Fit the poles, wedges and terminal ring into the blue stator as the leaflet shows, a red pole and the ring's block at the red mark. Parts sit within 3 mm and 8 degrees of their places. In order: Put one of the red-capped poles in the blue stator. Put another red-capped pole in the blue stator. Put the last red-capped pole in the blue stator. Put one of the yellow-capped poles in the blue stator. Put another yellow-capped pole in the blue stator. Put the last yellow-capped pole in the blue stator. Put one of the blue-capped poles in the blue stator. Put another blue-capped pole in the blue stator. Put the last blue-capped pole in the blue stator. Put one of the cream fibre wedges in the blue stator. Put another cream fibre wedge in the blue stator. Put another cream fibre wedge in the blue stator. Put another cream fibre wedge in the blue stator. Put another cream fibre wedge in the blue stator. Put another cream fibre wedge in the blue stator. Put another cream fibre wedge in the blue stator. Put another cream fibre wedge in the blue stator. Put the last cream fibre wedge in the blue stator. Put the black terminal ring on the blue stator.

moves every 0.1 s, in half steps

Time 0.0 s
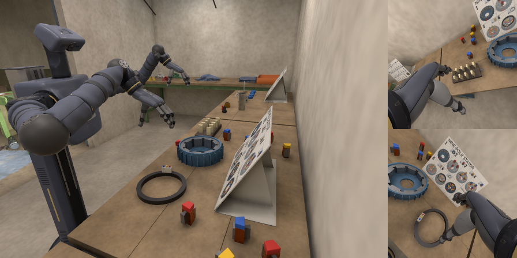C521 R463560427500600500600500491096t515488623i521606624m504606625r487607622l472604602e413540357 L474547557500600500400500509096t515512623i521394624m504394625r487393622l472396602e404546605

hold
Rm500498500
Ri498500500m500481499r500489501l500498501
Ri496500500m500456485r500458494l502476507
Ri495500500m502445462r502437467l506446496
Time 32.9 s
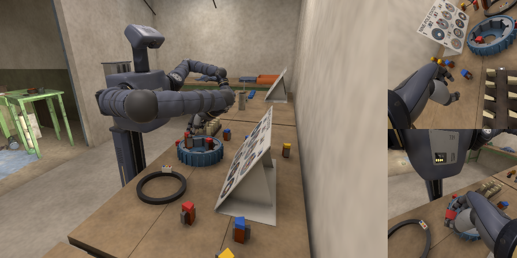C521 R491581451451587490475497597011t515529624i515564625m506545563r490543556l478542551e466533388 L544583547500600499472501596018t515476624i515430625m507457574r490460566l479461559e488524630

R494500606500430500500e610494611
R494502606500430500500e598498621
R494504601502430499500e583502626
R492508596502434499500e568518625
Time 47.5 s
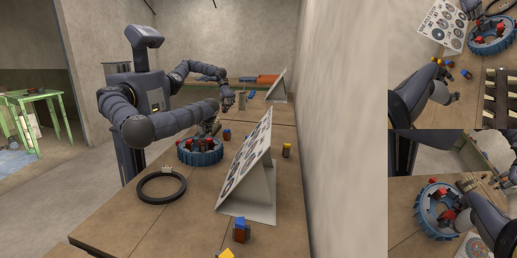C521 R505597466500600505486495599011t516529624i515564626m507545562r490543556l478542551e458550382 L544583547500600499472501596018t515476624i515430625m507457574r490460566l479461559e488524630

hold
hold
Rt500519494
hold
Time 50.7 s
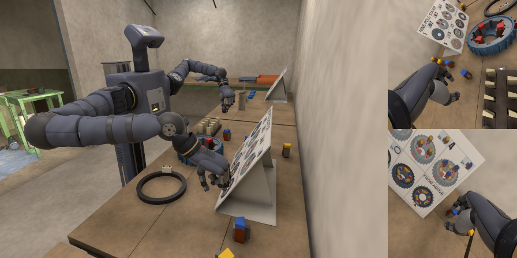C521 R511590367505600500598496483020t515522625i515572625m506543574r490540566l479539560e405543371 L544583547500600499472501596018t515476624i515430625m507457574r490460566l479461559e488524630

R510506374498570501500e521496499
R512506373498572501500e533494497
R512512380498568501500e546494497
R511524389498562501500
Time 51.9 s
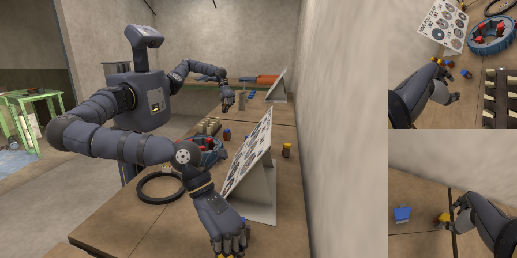C521 R513601331503600497565496424020t515522625i515572625m506543574r490540566l479539560e417545370 L544582547500600499472501596018t515476624i515430625m507457574r490460566l479461559e488524630

R501536504499498503500t500505500i500496500
R501536502t500506500
R500524500500500500500t500506500i500496500
R500512500t500506500i500495500
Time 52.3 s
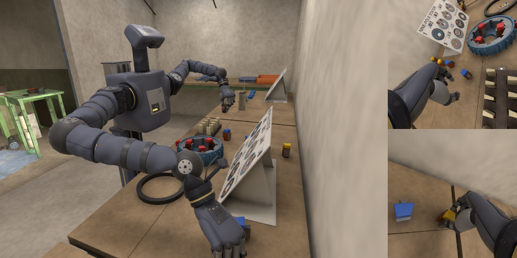C521 R514608332502600497565496424014t515527625i516568625m506543574r490540566l479539560e419547370 L544583547500600499472501596018t515476624i515430625m507457574r490460566l479461559e488524630

Rt500500499
Ri500495500
Rt500507498i500495499
Rt501516497i501489497m500500498r500500497l500501498
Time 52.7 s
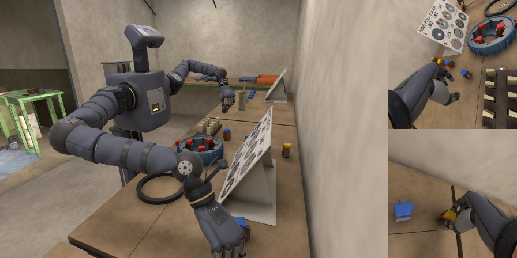C521 R514608332502600497565496424011t515527624i515565626m506543574r490540566l479539560e419547370 L544583547500600499472501596018t515476624i515430625m507457574r490460566l479461559e488524630

Rt502523494i503483494m500500497l501500497
R500486500t502523493i503482493m500500497r500500497l501500497
R502460499i503480493m500500497r500500497l501500497
R502426499m500500497r500500497
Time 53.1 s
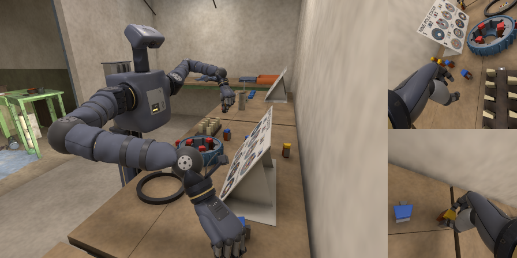C521 R514603332502600497565496424009t515530624i516565625m506543570r490540562l479539556e418546370 L544583546500600499472501596018t515476624i515430625m507457574r490460566l479461559e488524630

R499396504m500500497r500500497l500500498
R494392527500490500500m500500497r500500497l500500498e481468500
R491408560500476500500e473470501
R488438589500464500500m500500497r500501497l500501498e458482502
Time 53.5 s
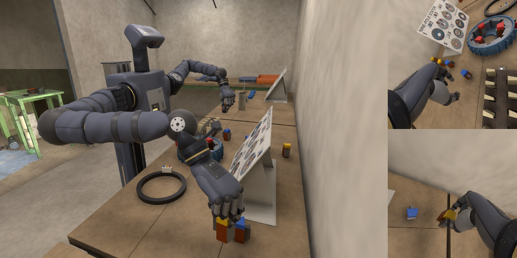C521 R513585338503600497571496430009t515530624i516565625m506543567r490540559l479539553e414540370 L544583547500600499472501596018t515476624i515430625m507457574r490460566l479461559e488524630

R485468611500456500500e456494502
R483484624500452500500
R482492627502452499500m500501498r500501499l500501499
R482494627503450501500
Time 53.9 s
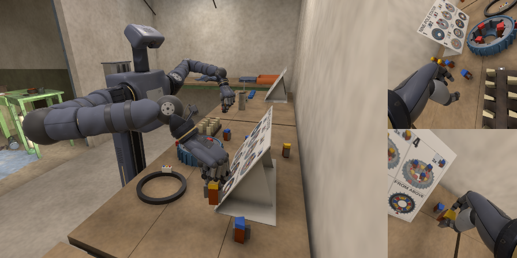C521 R509580366504600498592495462010t515530624i516565625m506544564r490541557l478541552e405540371 L544582547500600499472501596018t515476624i515430625m507457574r490460566l479461559e488524630

R483496629503450501500
R483496629502450499500m500501499r499501499l500501499
R483496629502450499500
R483496629503450501500
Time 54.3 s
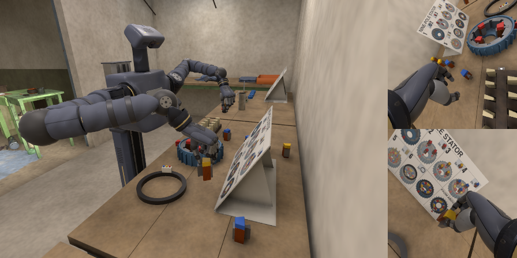C521 R505579394504600499600496498010t515530624i516565625m506545562r490542556l478542551e402540371 L544582547500600499472501596018t515476624i515430625m507457574r490460566l479461559e488524630

R484498628503450501500e518492498
R484500628502450499500e527492497
R484500628502450499500e539492497
R483502629503450501500e552492497
